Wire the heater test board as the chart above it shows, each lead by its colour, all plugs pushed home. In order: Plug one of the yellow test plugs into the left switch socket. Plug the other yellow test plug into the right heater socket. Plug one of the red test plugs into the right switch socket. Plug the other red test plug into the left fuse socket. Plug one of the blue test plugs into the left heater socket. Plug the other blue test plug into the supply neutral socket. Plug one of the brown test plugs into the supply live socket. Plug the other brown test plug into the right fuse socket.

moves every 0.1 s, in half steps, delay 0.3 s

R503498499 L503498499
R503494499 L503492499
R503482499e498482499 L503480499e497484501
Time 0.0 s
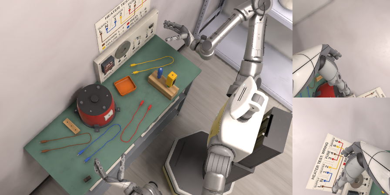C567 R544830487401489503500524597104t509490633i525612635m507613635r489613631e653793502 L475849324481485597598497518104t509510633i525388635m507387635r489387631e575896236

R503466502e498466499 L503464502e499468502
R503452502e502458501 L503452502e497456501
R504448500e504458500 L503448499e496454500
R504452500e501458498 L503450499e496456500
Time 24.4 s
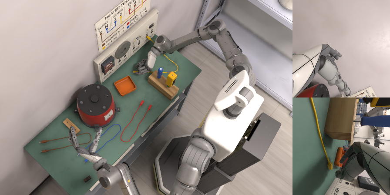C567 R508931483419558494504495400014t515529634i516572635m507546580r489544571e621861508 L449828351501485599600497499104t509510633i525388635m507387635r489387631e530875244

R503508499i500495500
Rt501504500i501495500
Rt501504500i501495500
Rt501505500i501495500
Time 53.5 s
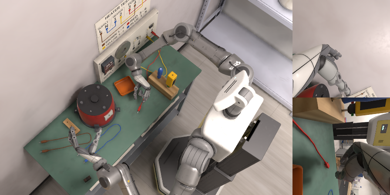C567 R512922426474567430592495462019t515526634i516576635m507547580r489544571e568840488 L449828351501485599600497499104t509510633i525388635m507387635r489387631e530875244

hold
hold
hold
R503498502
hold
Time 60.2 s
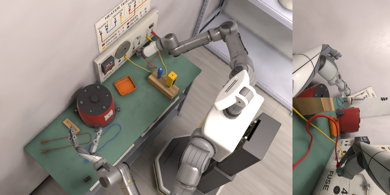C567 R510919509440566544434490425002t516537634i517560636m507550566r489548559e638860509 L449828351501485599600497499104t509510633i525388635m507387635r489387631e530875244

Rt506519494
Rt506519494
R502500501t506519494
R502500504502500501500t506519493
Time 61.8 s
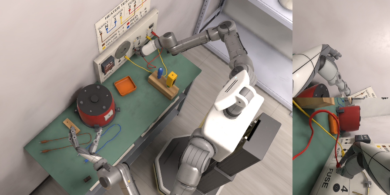C567 R507919511439566545434490425001t516537634i517560636m507548567r489546560e635860509 L449828351501485599600497499104t509510633i525388635m507387635r489387631e530875244

R498500503t508536483i508463479
Rt508539479i509460475
hold
hold
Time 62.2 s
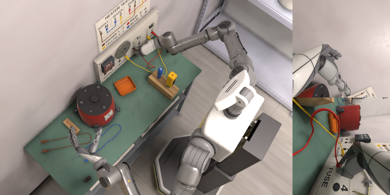C567 R507920512440566545434490425000t517538634i518560636m507548567r489546560e634859510 L449828351501485599600497499104t509510633i525388635m507387635r489387631e530875244

R493500507498498499500t508538480
R490500513498496496500
R488500516498498496500
R485502517
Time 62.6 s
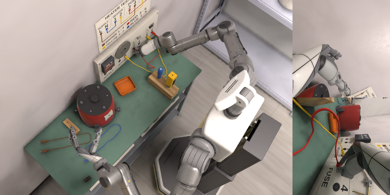C567 R507920512440566544435490425000t517539633i517560636m507548567r489546560e634858510 L449828351501485599600497499104t509510633i525388635m507387635r489387631e530875244

R486502515t505538480
Rt505538480
Rt505538480
Rt505538480
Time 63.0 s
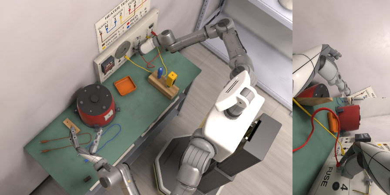C567 R505920513440568542436490424000t517538633i518560635m507548567r489546560e631855511 L449828351501485599600497499104t509510633i525388635m507387635r489387631e530875245

R492502509t503529487i506468483
R496502507t501511497i502488496
R500500504t500500499i500501500
R502500501t500499500
R503498499i500501500
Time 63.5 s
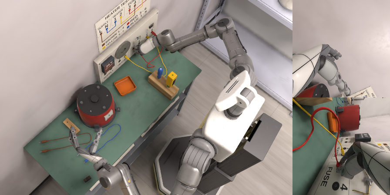C567 R505919513440568542435490424000t517538633i518560636m507548567r489546560e631855511 L449828351501485599600497499104t509510633i525388635m507387635r489387631e530875245

R510490492
R517480487t500499500i500503500
R522474488t499495500i498508499m500499503r500499503
R522474488t498491500i498512499m500499505r500499506
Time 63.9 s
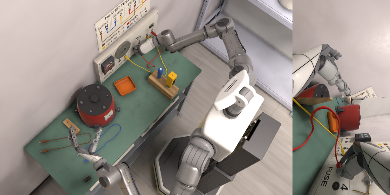C567 R506919513440568543435491424004t516535634i518563636m507549567r489546560e632855511 L449828351501485599600497499104t509510633i525388635m507387635r489387631e530875244

R515482491t499491500i499511499m500499509
R509490494t499495500i500506500r500499506
R505496496m500500503r501499505
Rm500500502r501498505
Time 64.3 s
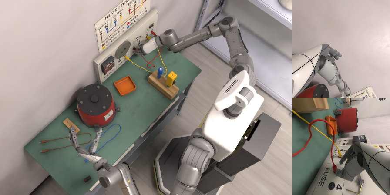C567 R510914511440568543435491424016t515528634i516573635m507547573r489545565e637852512 L449828351501485599600497499104t509510633i525388635m507387635r489387631e530875244

Rm500500502
hold
Rm500500502
Rm500500502 Li499500500m500507500r500502500
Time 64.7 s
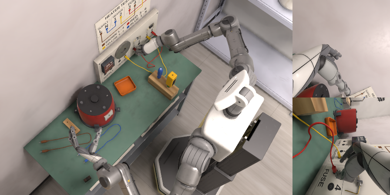C567 R510914510440568543435491424019t515526634i517576635m507547578r490543571e637852512 L449828351501485599600497499104t509510633i525388635m507387635r489387631e530875244

Li496500500m499528494r499521500
Li493500500m499554474r499555485
Li493500500m500556451r500564458
Lm501535457r501546444
Lm501512475r502517456
Lm501503492
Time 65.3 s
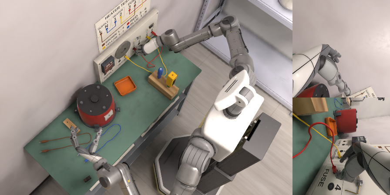C567 R510914510440568543435491424019t515526634i517576635m507547580r490543571e637852512 L449828351501485599600497499085t509510633i520388635m506430621r487426626e530875244

Lm500501494r501500493
Lr500500498
hold
L500508504492498505500
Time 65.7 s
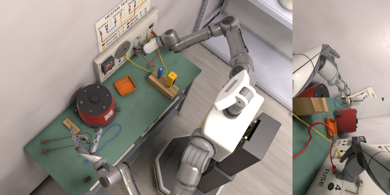C567 R510914510440568543435491424019t515526634i517576635m507547580r490543571e637852512 L449828351501485599600497499074t509510633i517388634m507453585r489457573e530875244

L487536518473494514500
L469576530444490526500
R502498501 L454614533413486542500
L442640518390486557500
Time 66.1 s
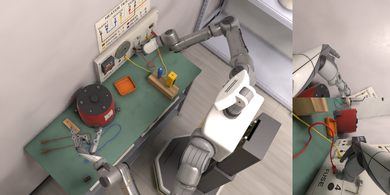C567 R510914510440568543435491424019t515526634i517576635m507547580r490543571e637852512 L449830352500490599600500500074t509510633i517388634m506453581r489457572e529874244

L432650489373488565500
L429640451364492569500
L432612423365496567500
L441576412380498558500e464422501
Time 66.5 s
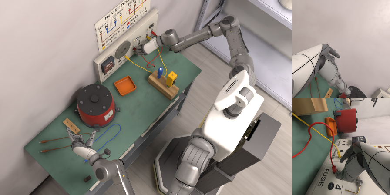C567 R510914510440568543435491424019t515526634i517576635m507547580r490543571e637852512 L436860357483554583594535497074t509510633i517388634m506453581r489457572e518862244

L456540419404500544500e472434504
L472516443437500529500e481456505
L489504472468500513500e488478504
L498500492e493492503
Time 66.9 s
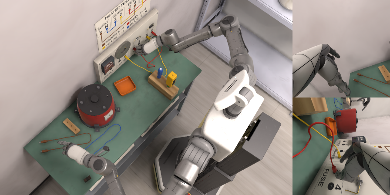C567 R510914510440568543435491424019t515526634i517576635m507547580r490543571e637852512 L420883337445583510572553454074t509510633i517388634m506453581r489457572e511846244

Le496500502
hold
hold
hold
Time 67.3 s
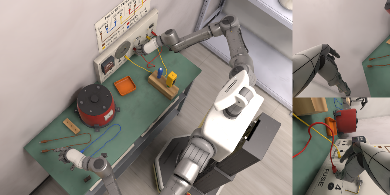C567 R510914510440568543435491424019t515526634i517576635m507547580r490543571e637852512 L417885331438578492567548443074t509510633i517388634m506453581r489457572e510843245

L504496500
L506494501
hold
hold
hold
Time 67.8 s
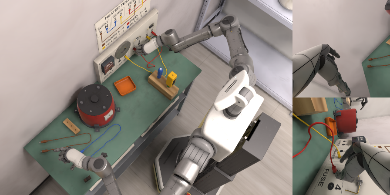C567 R510914510440568543435491424019t515526634i517576635m507547580r490543571e637852512 L417884331438578493567548443074t509510633i517388634m506453581r489457572e510842245

hold
R506496499 L503498499499500502500t500498501i499502501
R520480494501496503500 L505504503494500506500t501494501i500509502
R539462491500492504500 L511514509486500510500t502491501i500512501
R559446492499486506500 L516524517479500515500t502490500i500513500
R574432494496480510500 L519534526472498518500t501493500i500510499
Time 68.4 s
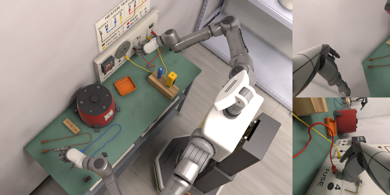C567 R513911509439567542437490423019t515526634i517576635m507547580r490543571e639850512 L418885332436576490566548442068t509507634i516393636m506453581r489457572e509843245

R583426495496478510500 L523544535468498518500i500509500
R585426496496478510500 L526552542467498512500t501498498i500510500
R584428498495480509500 L529564548465498504500t501494499i500511500
R584428498495480509500 L531574552464498497500t502491500i500511500
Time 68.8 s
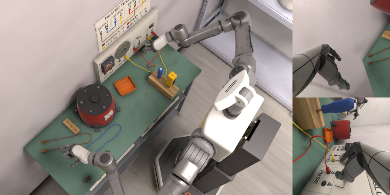C567 R526898508431564533447486416019t515526634i517576635m507547580r490543571e654838512 L421892336428565477561543434052t511498634i516406635m506453581r489457572e506855251

R585428496494480506500 L533580558468498487500t502490500i500511500e471564574
R585428496494480506500 L535580557471496482500t502489500i500504500e472556576
R585428496492482505500 L531572549474496484500t502489500i500504500
R586430494493484503500 L525562539480496487500t502491500i500503500
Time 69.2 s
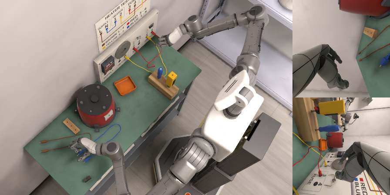C567 R544883507423561520460480410019t515526634i517576635m507547580r490543571e670822508 L427907347430558459563524426038t512490634i517419635m506453581r489457572e501871265

R586430494493484503500 L516546524489496491500t501492501
R584430493493484503500 L507532511494498494500t500499500i500504499
R585428491492484502500 L502518504t501486497i502518496m500500497r500499497
R582430492492484502500 L501506498500500500500t500499500i499501500m500499500r500499500
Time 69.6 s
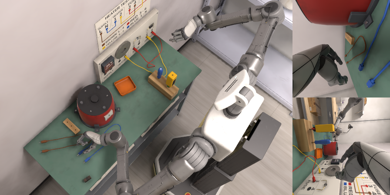C567 R562868506420559509472475407019t515526634i517576635m507547580r490543571e682806500 L432921356436557448566507425024t514478634i517423635m506453580r489457572e498881278

R572438493493486503500 Li499497501
R561448496494488501500 L501498498t499504502m500500502r500500501
R544462497497490501500
R530474497497494501500 Lt500499500
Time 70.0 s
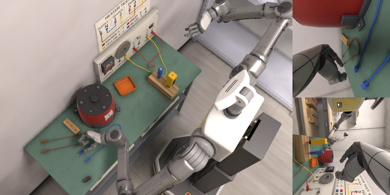C567 R579853504419558497482471406019t515526634i517576635m507547580r490543571e689794490 L433924356437557447567505426017t515474634i517428635m507453580r489456571e498882279

R515486498497496501500
hold
hold
hold
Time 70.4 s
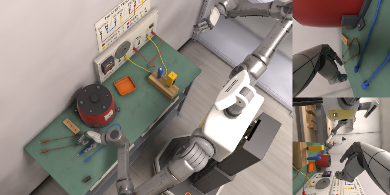C567 R586847503419558492487469406019t515526634i517576635m507547580r490543571e692790486 L433924356437557448567505426019t514474634i516425635m507453581r489456571e498882279

hold
R500498496 L500500496
R501498494 L499500494
hold
hold
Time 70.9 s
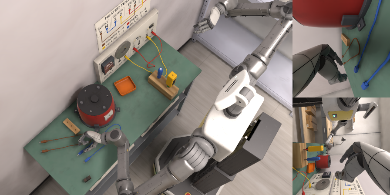C567 R586847503419558492487468406019t515526634i517576635m507547580r490543571e691790486 L433924356437557448567505426019t515474634i516425635m507453581r489456571e498882279

hold
L495516492t501497500i500503500
R499498497 L491534488500498500500t501495500i500504500
L490542486i500504500
L490540486t501496500i500505500
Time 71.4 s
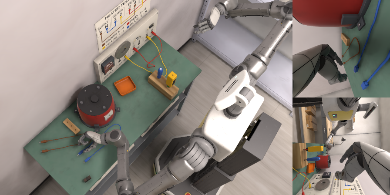C567 R586847503419558492487468406019t515526634i517576635m507547580r490543571e692790486 L432924356437557448567505426019t515474634i516425635m507453581r489456571e498882279

L494534491t501496500i500505500e502506504
L499528494i500505500
L499518497t500496500i500505500
L499510497t500496500i500505500
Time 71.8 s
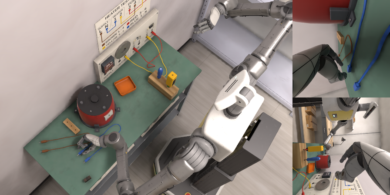C567 R586847503419558492487468406019t515526634i517576635m507547580r490543571e691790486 L430933353438557447567505426011t515469634i517430635m507453580r489456571e500885279

Li501505500
Lt501496500i501505500
Lt500499500i500501500
Lt501487496i502514495m500500498r500500499
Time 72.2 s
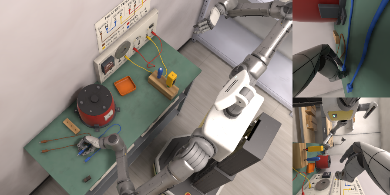C567 R586847503419558492487468406019t515526634i517576635m507547580r490543571e691790486 L429937353437557447567505426004t516464634i517436636m507453581r489456571e501886280

Lt503473489i505527487m500500496r500500497
Lt505463481i508536479
Lt504467484i507532482m500500496r500500497
Lt503474489i505526488m500500497r500500497
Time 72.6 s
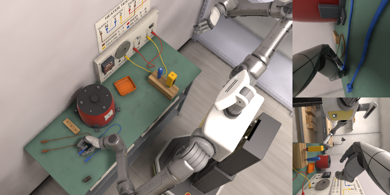C567 R586847503419558492487468406019t515526634i517576635m507547580r490543571e691790486 L429937353437557447567505426000t516463634i517439635m507453579r489456570e501885280

L503496499t502481493i504519492m500500497r500500497
L516480505500504500500t502481493m500500497r500500497
L533464511500510500500t502481493m500500497r500499497
L561462523500516500500t502481494m500500497r500499497
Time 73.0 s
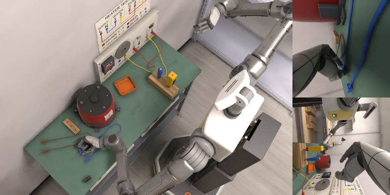C567 R586847503419558492487468406019t515526634i517576635m507547580r490543571e691790486 L430936353437557447567505426000t517462634i518439635m507453575r489456566e501885280

L583466537500522500500t503479492i499522490m500500497r500499497e503494488
L591474547501526498500t503475490i499526488m500500497
L591480551501528498500t504471487i502529485m500499497r500499498
R501498498 L591484554499528497500t505467485i507532483
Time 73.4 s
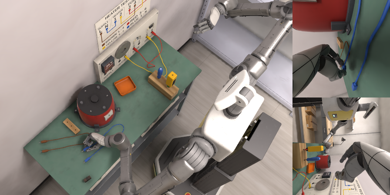C567 R586847503419558492487468406019t515526634i517576635m507547580r490543571e691790486 L442929359432557455558505419000t517462634i521439636m507453571r489455562e501884276

L589486557501528498500t506463481i507536479m500499499r500499499e504516517
L586488562501528498500t506460479i508539476e500518523
L583490568501530498500t506460479e499522532
L578492572503530499500t506461479e500524538
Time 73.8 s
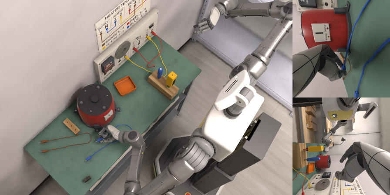C567 R586847503419558492487468406019t515526634i517576635m507547580r490543571e691790486 L461925372424558470539505408000t517462634i517439635m507452568r489454560e503886277

L574492574503530499500t506461479e498524546
L568490577503530499500t506461479e495522551
L563492581501530498500t506461479e491520556
L557492587501530498500t506461480e489516564
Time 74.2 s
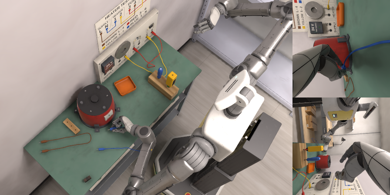C567 R586847503419558492487468406019t515526634i517576635m507547580r490543571e691790486 L478923388420559488518506402000t517461634i518439635m507452568r489454560e503892285

L550492590503530499500t506461480e485512566
L544492593503530499500t506461479e482506567
L538492594503530499500t506461479e480500570
L530492596503530499500t506461479e478492571
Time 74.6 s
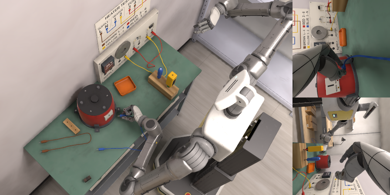C567 R586847503419558492487468406019t515526634i517576635m507547580r490543571e691790486 L490922408419559506497506400000t517461634i518439635m507452568r489454560e501896299

L523492599503530499500t506461479e475486571
L515492601503532499500t506461479
L508492601501532498500t506461479
L501492602500530500500t506461480i508540476
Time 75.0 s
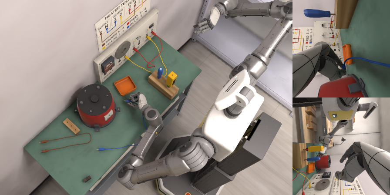C567 R586847503419558492487468406019t515526634i517576635m507547580r490543571e691790486 L498920434423558527472507404000t517461634i518439635m507452568r489454560e496895314

L494492602502530501500t506461480
L486494602500530500500t506461479
L480494601500530500500t506461479e473450578
L474496595500528500500t506461479
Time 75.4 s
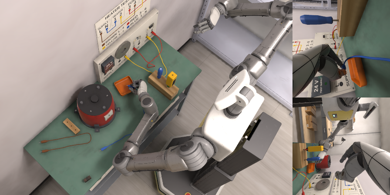C567 R586847503419558492487468406019t515526634i517576635m507547580r490543571e692790486 L498919454429557541454507411000t517461634i518439635m507452568r489454560e491889330

L473498586500526500500t506461479
L473498570501520498500t506461479
L473498551501514498500t506461479
L477500533500510500500t506461479
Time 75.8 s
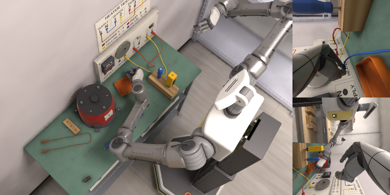C567 R586847503419558492487468406019t515526634i517576635m507547580r490543571e692790486 L493919478439557555436505423000t517461634i518439636m507452568r489454560e487880346

L483500520t506461479
L490498508t506464482i508537478
Lt505471487i506531484m500499499r500499499
Lt504479492i504523490m500499498
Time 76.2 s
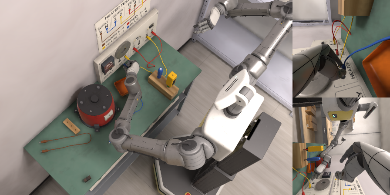C567 R586847503419558492487468406019t515526634i517576635m507547580r490543571e692789486 L489920485442557558432505427000t517461634i518439635m507452568r489454560e487875354

Lt503482494i503520492
hold
Lm500501501
hold
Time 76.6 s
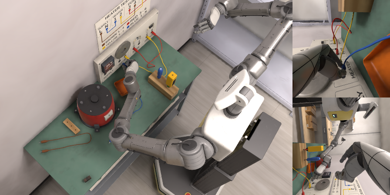C567 R586847503419558492487468406019t515526634i517576635m507547580r490543571e692790486 L489920485442557558432505427001t517462634i517439636m507451566r489453559e487875354

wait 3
L499498497
L497498498498500499500
L493496500
L492496502
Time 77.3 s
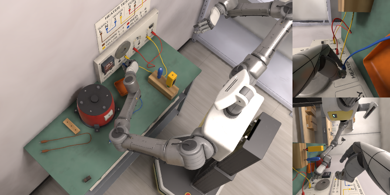C567 R586847503419558492487468406019t515526634i517576635m507547580r490543571e692790486 L489920485442557558432505427001t516463634i517439635m507452567r489453559e487875354

L492498505
L492498505
L492498505
L492498505
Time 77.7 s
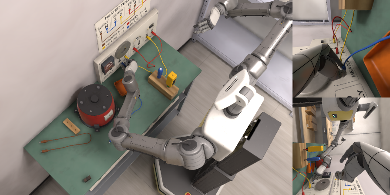C567 R586847503419558492487468406019t515526634i517576635m507547580r490543571e692790486 L487920486443558558432505427001t516463634i517439635m507452567r489453559e487874355

L492498505
L490500505t504479492i504520491r500501501
Lt504474490i505525489
Lt505470487i506529485
